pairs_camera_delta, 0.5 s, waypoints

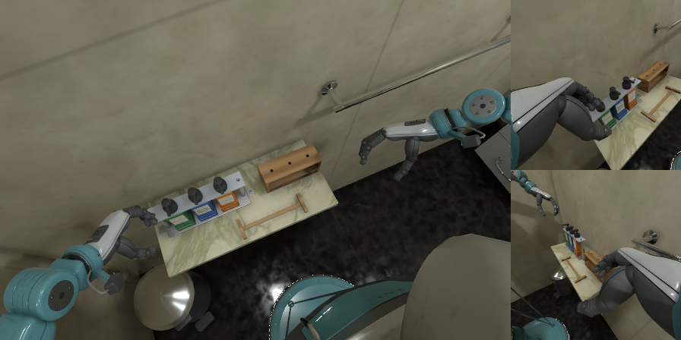R 293 -7 709, -28 81 51, -84 -46 27, 66, tips 15 6 124, 21 87 125, 4 88 125. L -220 137 637, 44 31 85, 14 91 -40, 44, tips 16 -17 125, 21 -76 125, 4 -77 125. Base. Camera 859, -7 -40 -92

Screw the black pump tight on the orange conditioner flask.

done
